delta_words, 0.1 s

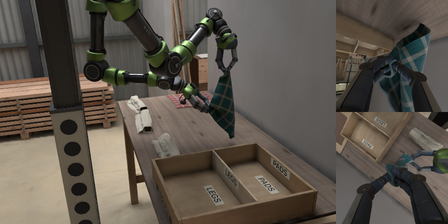R 240 305 1324, -6 94 -32, -83 13 55, 0, tips 0 -7 146, 12 6 147, -12 6 147. L 158 488 1341, 62 57 -54, 66 0 76, 0, tips 0 7 147, 12 -5 148, -12 -7 147. Base. Camera 685, -2 35 94, 100 4 0

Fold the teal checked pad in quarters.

R right 6 down 8 away 1 tipaway 5 cw 4 tipright 3t500515493i500489495m500487494 L left 19 up 23 away 12 tipaway 3 ccw 3 tipleft 3t500485493i500512494m500511495 B500500500
